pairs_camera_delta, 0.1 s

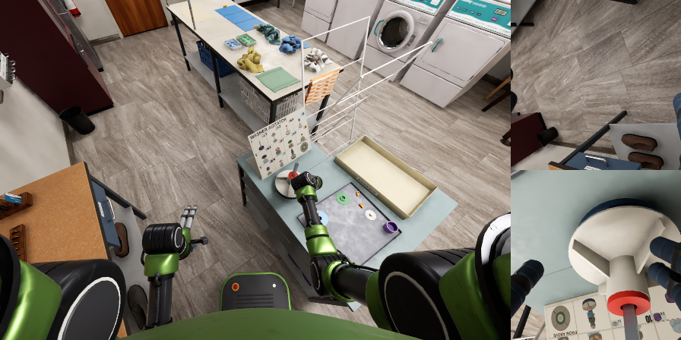R 262 93 1012, 0 25 97, -98 21 -6, 87, tips 0 -53 146, 12 51 146, -12 51 147. L -233 215 721, -1 -12 99, 1 99 12, 126, tips 0 75 145, 12 -74 147, -12 -74 147. Base. Camera 1050, 0 -54 -84

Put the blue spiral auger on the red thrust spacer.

R: position x=+62 y=+59 z=-38 rotation rx=-8.1 ry=+6.9 rz=+14.1 grip=+2 thumb thumb_x=+0 thumb_y=+0 thumb_z=+0 index index_x=+0 index_y=+1 index_z=+0 middle middle_x=+0 middle_y=+1 middle_z=+0 | L: position x=+0 y=+0 z=+0 | base forward=+0 left=+0 turn_left=+0.0
